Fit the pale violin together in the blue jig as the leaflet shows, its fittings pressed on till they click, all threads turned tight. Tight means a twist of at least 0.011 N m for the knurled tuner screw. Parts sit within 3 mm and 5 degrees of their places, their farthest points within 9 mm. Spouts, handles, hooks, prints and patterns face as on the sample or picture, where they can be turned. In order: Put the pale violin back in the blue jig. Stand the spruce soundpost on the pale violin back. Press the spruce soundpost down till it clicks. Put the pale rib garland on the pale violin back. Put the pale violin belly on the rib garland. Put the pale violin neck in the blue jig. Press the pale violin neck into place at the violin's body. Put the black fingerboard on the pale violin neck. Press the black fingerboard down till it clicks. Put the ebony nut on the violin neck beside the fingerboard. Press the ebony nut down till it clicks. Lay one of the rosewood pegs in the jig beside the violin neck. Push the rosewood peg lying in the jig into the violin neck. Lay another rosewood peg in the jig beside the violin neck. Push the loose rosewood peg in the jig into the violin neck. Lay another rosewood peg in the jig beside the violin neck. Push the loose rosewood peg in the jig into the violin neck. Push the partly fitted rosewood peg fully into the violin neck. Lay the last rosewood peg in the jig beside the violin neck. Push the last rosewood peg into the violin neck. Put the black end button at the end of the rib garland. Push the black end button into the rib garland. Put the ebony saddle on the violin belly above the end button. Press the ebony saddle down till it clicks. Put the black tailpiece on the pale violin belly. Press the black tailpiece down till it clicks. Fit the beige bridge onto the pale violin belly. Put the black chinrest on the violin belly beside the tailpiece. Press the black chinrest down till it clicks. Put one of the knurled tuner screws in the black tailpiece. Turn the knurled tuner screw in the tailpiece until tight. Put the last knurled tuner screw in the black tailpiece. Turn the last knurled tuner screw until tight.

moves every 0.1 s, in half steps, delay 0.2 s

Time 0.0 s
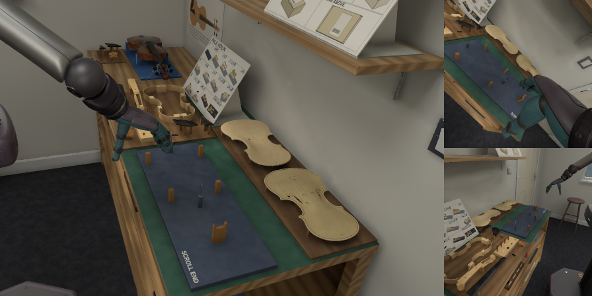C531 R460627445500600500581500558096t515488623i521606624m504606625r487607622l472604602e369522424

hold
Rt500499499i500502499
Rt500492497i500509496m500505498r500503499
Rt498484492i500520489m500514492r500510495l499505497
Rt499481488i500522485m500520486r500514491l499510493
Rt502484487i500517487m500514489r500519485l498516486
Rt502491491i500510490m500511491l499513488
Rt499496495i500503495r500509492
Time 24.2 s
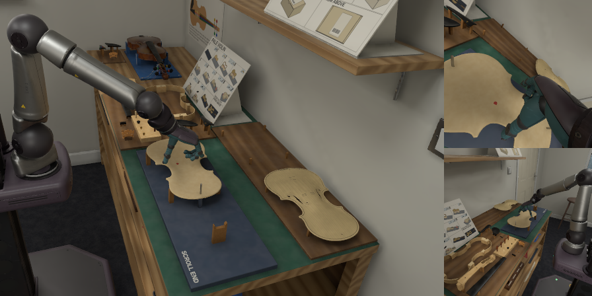C531 R482672509501600500591499541074t516487623i516606624m506545580r490541577l478540579e380578498

Rr500500498
R497492503t500518502i500490501r500500498
R494484508i500488501
R485468522t500515501i500489500
R476452537t500511500i500490500
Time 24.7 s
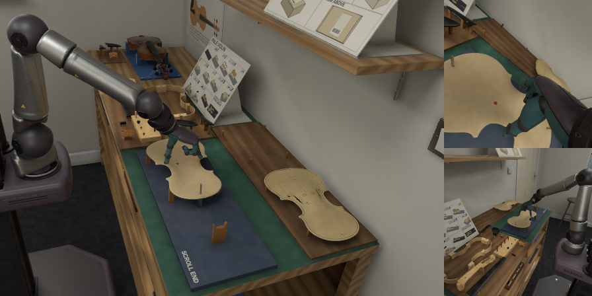C531 R482671510501600500591499541057t515498624i515597626m506544574r490540566l478539560e379578498

R464442558t500513500i500490500
R450438581t500513500i500489500
R439450598t500510500i500489500
R429466610500502500500t500509500i500488500
R426482618t500509500i500487500
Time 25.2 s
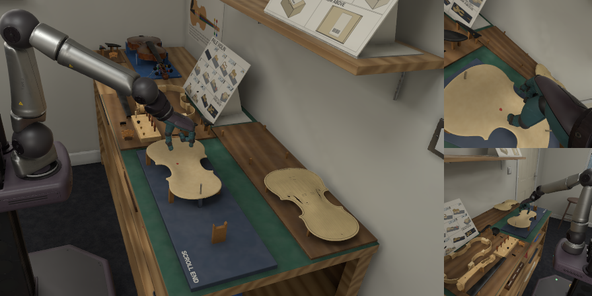C531 R476662520501600500591499541028t515518625i515579626m506544574r490540566l478539560e368576505

R425492619t500503499i500494499
R423496621t502520494i503479493m500500498r500501498l501500498
R423498621t500505499i500493499m501500500r500501500l501500500e448506520
R423500621t502519493i503481493m500500498r500500498l500500498e455506518
R425500619t499493503i498508503m500500501r500500501l500500501e463506517
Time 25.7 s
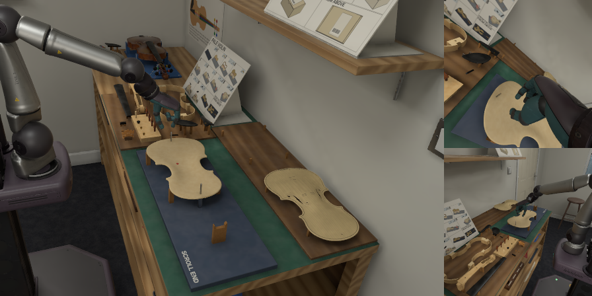C531 R461658543501600500592499540000t516535622i517557622m506544573r490540565l479539559e355577510

R426500620499502502500t501508498i501494498m500500499r500500499l500500499e473504514
R426500620t499491503i498510503m500500501r500500501l500500501
R425498622m500500501r500500501
R426500620502502501500
R426502618i499503501
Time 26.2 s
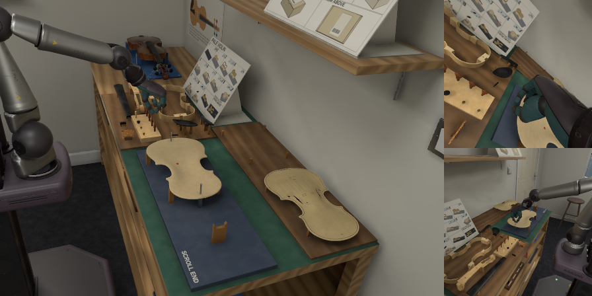C531 R447658568501600499592500540000t516536623i516558624m506544573r490540565l478539559e350577513

R431504611e525498510
R433510605
R436526602e500506554
R438548599e487514574
R445566587502500501500e487516580
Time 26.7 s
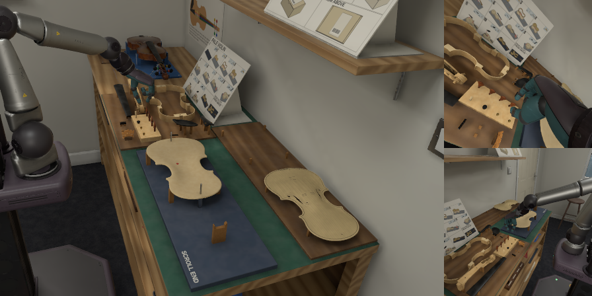C531 R433659591501600499592500539008t515530624i515563625m506544574r490540566l478539559e352578517

R456574567e498516570
R468564546e510510549
R480548528e516506531
R489528514e516502515
hold
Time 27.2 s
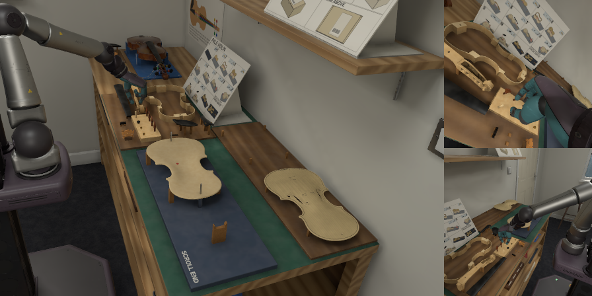C531 R424672606500600499592500538008t515530624i515563625m506544574r490540566l478539559e351580530

R497504500
hold
hold
R498500499
R498506499
R497516497e508500506
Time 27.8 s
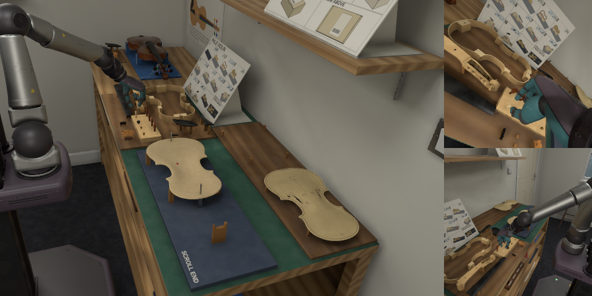C531 R423674607500600500592500539008t515530624i515563625m506544574r490540566l478539559e352580531

R497526497e517500508
R497534497e524500509
R500532497e524500509
R498526499e522500508
R500516497e515500504
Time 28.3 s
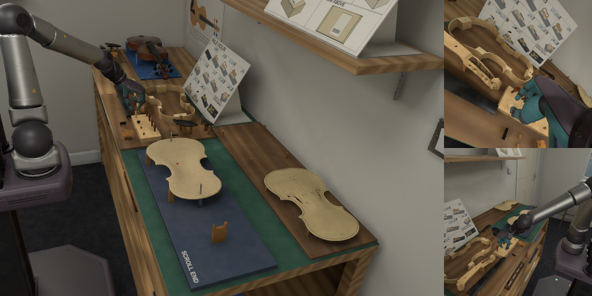C531 R422679607500600500592500539008t515530624i515563625m506544574r490540566l478539559e355580532

R500508497
hold
R498500499
hold
Rt500505500i501495500
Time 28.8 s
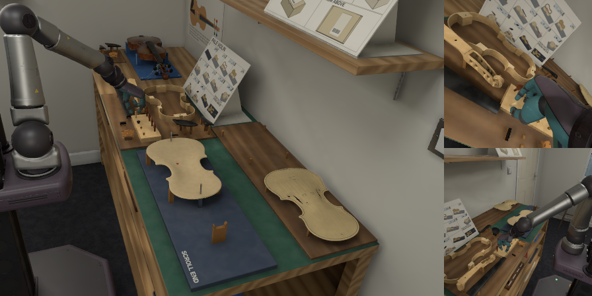C531 R422681607500600500592500539008t515530624i515563625m506544574r490540566l478539559e357580533

hold
Ri501495500
Rt500504500i500495500
Rt500504500i500495500
Ri500495500
Rt500504500i501495500
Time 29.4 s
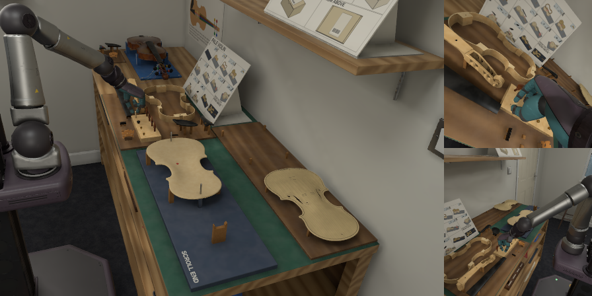C531 R422681607500600500592500539000t515537624i516555626m506544574r490540566l478539559e357580533

Rt500501499i501498499
Rt500504499i501495498m500500498r500500498l501500499
Ri500497498m500500497r500500497l501500497
Rt500507499i500495499m500500497r500500497
Rt500507499m500500497r500500497l500500498
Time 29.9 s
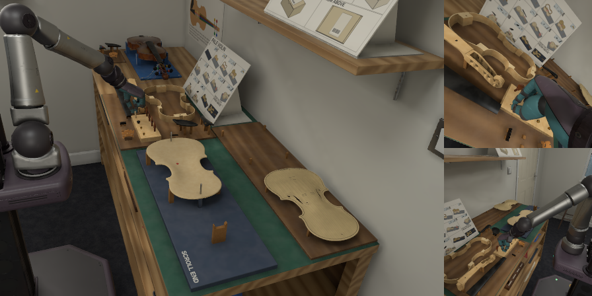C531 R422681608500600500592500539000t515539624i517548625m506544572r490540564l479539558e357580533

Ri501496499m500500497r500501498l500501498
Rt500507498r500501498
Rt500508498i501493498m500500498
Ri501492497m500500498r500501498l500500499
Rm500500498l500500498
